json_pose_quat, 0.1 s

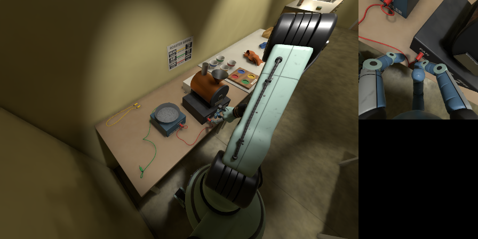R 212 -342 116, 60 11 -79, 10 -99 -6, 25, tips 0 -40 143, 0 -1 141, 18 -10 95. Base. Camera 25 161 772, 42 -40 -82, -68 -73 0
{"arm": {"position": [0.212, -0.342, 0.116], "rotation": [0.045, -0.945, -0.035, -0.321], "gripper": 0.025, "thumb": [0.000, -0.040, 0.143], "index": [0.000, -0.001, 0.141], "middle": [0.018, -0.010, 0.095]}, "base": [0.000, 0.000, 0.000]}

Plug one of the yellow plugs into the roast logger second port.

{"arm": {"position": [0.217, -0.326, 0.140], "rotation": [0.022, -0.950, -0.147, -0.275], "gripper": 0.023, "thumb": [0.000, -0.036, 0.142], "index": [0.001, 0.001, 0.142], "middle": [0.018, -0.010, 0.096]}}
